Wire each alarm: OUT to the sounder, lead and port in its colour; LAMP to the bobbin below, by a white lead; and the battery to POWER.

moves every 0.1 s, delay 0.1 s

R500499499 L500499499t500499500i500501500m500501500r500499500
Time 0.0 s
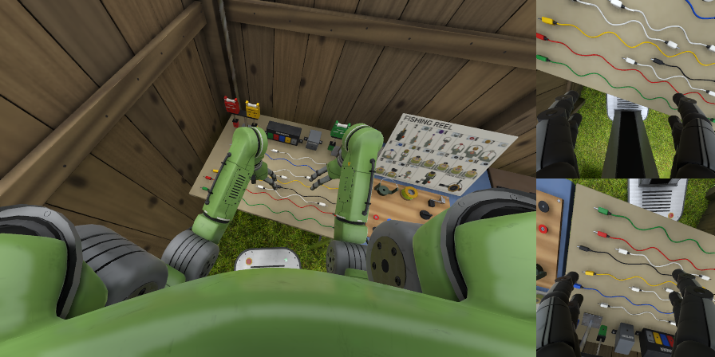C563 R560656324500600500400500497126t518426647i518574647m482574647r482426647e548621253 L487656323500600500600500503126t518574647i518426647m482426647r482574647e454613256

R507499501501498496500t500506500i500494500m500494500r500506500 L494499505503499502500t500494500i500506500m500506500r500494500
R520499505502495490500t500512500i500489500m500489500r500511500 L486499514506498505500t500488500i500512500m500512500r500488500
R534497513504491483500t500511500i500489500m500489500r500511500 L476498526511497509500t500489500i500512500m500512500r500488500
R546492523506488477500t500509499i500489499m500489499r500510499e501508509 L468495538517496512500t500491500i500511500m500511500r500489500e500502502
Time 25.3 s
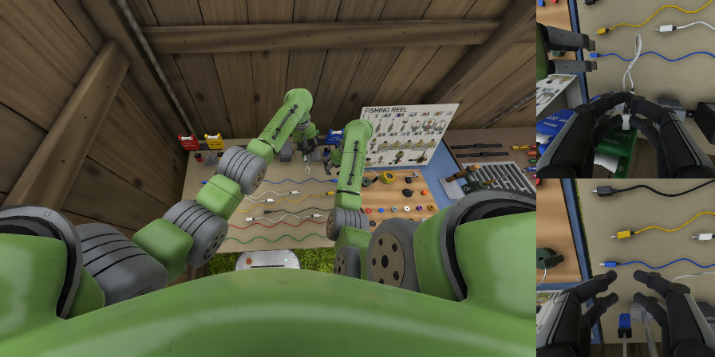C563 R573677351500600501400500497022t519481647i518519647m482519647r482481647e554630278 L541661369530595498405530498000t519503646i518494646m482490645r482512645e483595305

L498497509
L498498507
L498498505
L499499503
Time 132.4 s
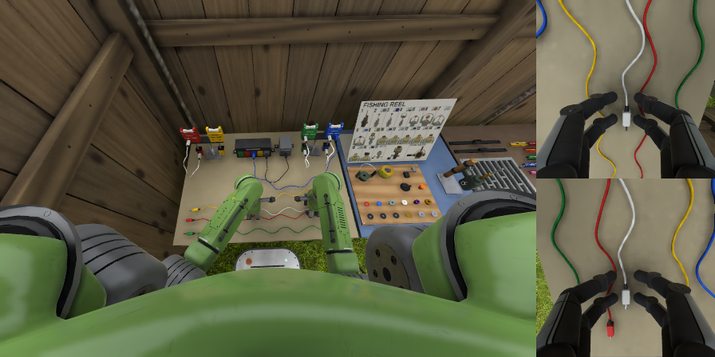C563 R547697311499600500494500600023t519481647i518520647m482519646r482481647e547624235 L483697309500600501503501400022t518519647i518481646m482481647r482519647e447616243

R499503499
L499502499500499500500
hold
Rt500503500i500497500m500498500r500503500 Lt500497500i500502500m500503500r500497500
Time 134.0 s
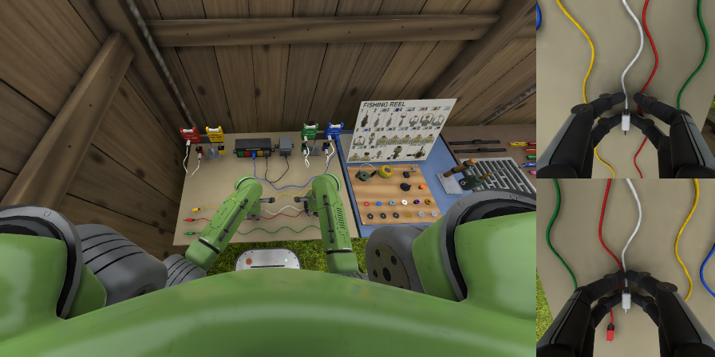C563 R547698312499600500494500600000t519493648i518507648m482515647r482487647e548624236 L483698310501600501504501400009t518518646i518493647m482487647r482515647e448616243

Rt500533477i500456465m500456470r500544470 Li500505500
Rt500541466i500447446m500448453r500552453 Li500501499m500502499
Ri500449448m500449454 Lt500490497i500515492m500517493r500484494
Rt500537469 Lt500475488i500532476m500535478r500465479
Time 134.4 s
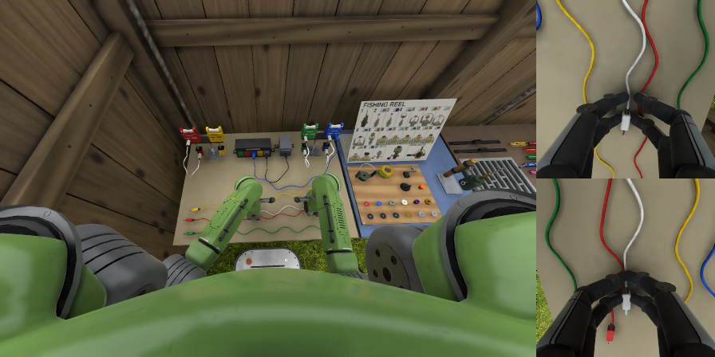C563 R547698312499600500494500600000t519498645i518505647m482512646r482490646e548624236 L483698310501600501504501400005t518518646i518497646m482488647r482515647e448616243

Rm500449455r500550454 Lt500464477i500543458m500548459r500451460
Rt500536470 Lt500463474i500544454m500550454r500448455
hold
Lt500466476i500542456m500549456r500449456
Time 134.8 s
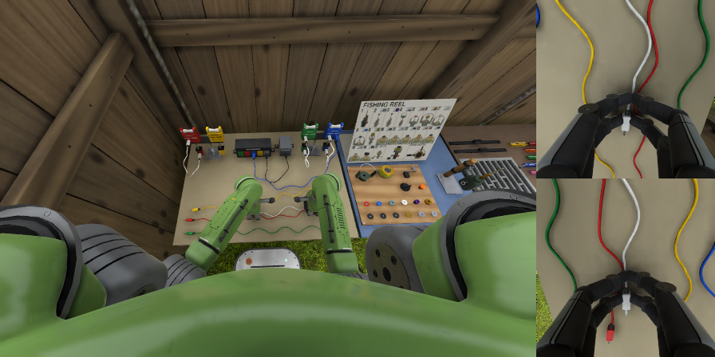C563 R547698312499600500494500600000t519498645i518506647m482511646r482490646e548624235 L483698309501600501504501400000t518511644i518503643m482491645r482513645e448617243

hold
hold
hold
R500493499 L500492500
R499485500500499500500 L499484500500501500500
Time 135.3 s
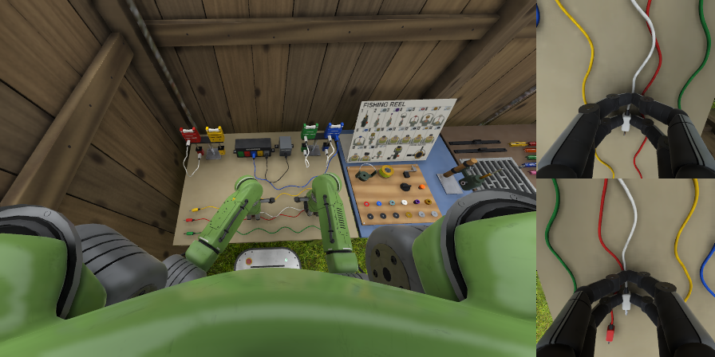C563 R547698311499600500494500600000t519498645i518506647m482511646r482490646e548624235 L483698309500600501504501400000t518512644i518503643m482491645r482513645e447616243

R493477503501495500500 L496478503500505500500
R484473505502490500500 L492476507500510500500
R473473509503484500500 L486479513500516500500
R465477513503478500500 L481486517500522501500
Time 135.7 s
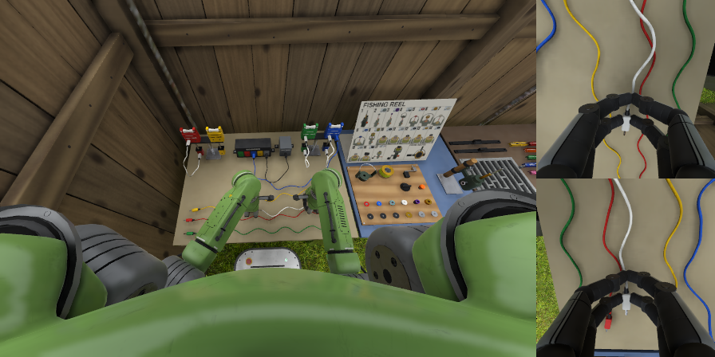C563 R542688313499600502483498599000t519498645i518506647m482511646r482490646e549621236 L481689312501600502493502400000t518512644i518503643m482491645r482513645e448614243

R460479515503474501500 L479491520500525501500
R459480516503472502500 L478493522500527501500
R459480516503472503500 L477493522501527501500
R460480516503473503500 L476493521501527502500
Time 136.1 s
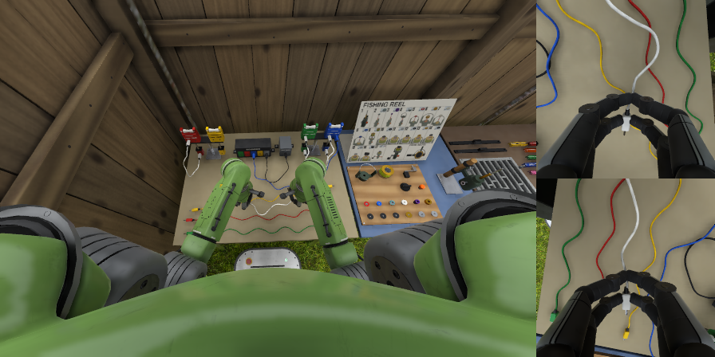C563 R525679320496600506447493585000t519498645i518506647m482511646r482490646e549621243 L471685321500600501457501410000t518512644i518503643m482491645r482513645e449615247

R460480515503473503500 L476494520501527502500
R460480516503472503500 L476494520501528501500
R461481517502472503500 L476494521501528501500
R461481517502472504500 L475494522501527501500
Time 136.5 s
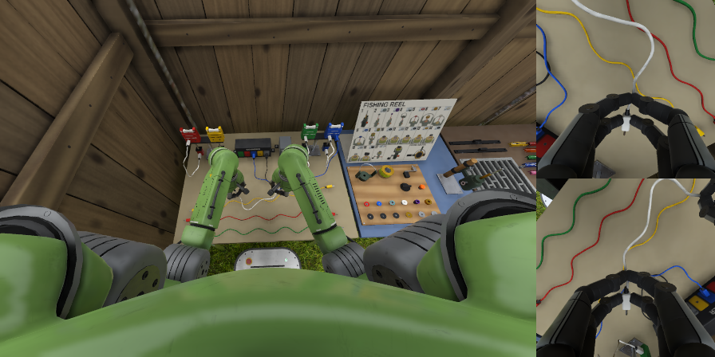C563 R508671327490599507418487556000t519498645i518506647m482511646r482490646e544620255 L461682330500600503425502434000t518512644i518503643m482491645r482513645e450616253

R461481518502472504500 L475495523501527501500
R461482518501473504500 L475498523501527501500
R461486518501475504500 L475503523501525501500
R463490518501478504500 L476509522501521501500
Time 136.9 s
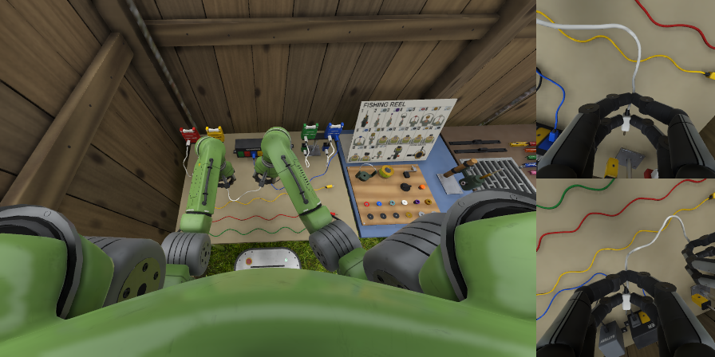C563 R490663335482598503403482518000t519498645i518506647m482511646r482490646e536617268 L450681340501600504405502469000t518512644i518503643m482491645r482513645e449618262

R470497514500484503500 L482514518501515501500
R478502510500490502500 L488515512501509501500
R488502505501495501500 L495509505501505501500
L499502500
